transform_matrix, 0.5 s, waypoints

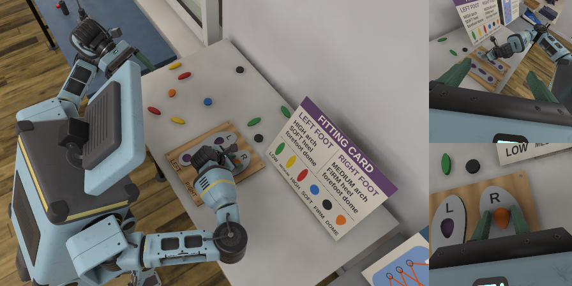R 591 -116 34, 66 0 -75, 0 -100 0, 39. L 385 145 388, 37 -79 -49, -89 -45 6, 110. Base. Camera 198 -644 1237, 26 46 -85, 85 -53 -3
right matrix: 0.750 0.000 0.661 0.591 0.000 -1.000 0.000 -0.116 0.661 0.000 -0.750 0.034; gripper: 0.039
left matrix: 0.272 -0.890 0.367 0.385 -0.413 -0.452 -0.791 0.145 0.869 0.063 -0.490 0.388; gripper: 0.110
base: 0.000 0.000 0.000

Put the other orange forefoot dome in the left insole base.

right matrix: 0.750 -0.003 0.661 0.588 -0.002 -1.000 -0.002 -0.121 0.661 0.000 -0.750 0.048
left matrix: 0.308 -0.853 0.421 0.394 -0.406 -0.518 -0.753 0.154 0.860 0.061 -0.506 0.372; gripper: 0.070
